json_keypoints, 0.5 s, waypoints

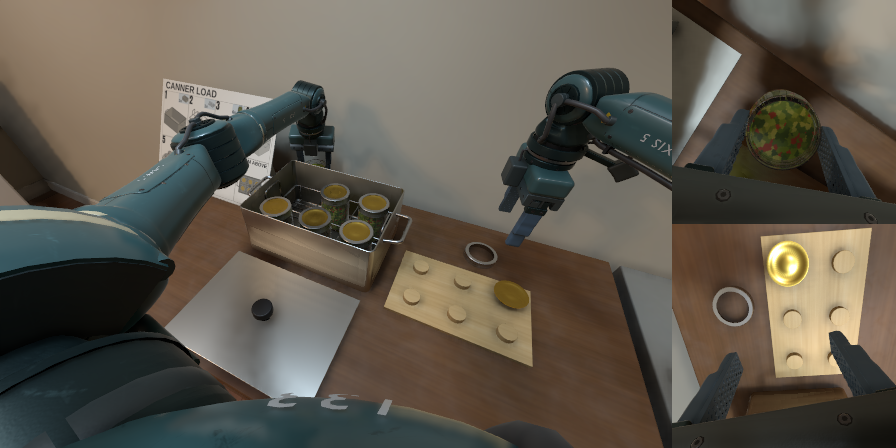R 568 -9 190, -1 1 -100, -96 -29 0, 80. L 648 478 99, 22 13 -97, 49 -87 0, 62. Base. Head 33 43. Camera 99 46 520, 61 40 -68, 55 -83 0
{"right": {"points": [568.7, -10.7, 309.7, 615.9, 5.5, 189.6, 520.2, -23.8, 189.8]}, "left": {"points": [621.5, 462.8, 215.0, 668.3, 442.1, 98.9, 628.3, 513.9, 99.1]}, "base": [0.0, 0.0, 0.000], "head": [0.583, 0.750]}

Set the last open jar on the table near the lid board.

{"right": {"points": [568.5, -11.2, 309.9, 615.7, 5.2, 189.9, 519.9, -24.1, 190.0]}, "left": {"points": [609.4, 446.6, 384.8, 653.2, 431.9, 268.9, 619.9, 491.7, 269.0]}, "head": [0.580, 0.750]}
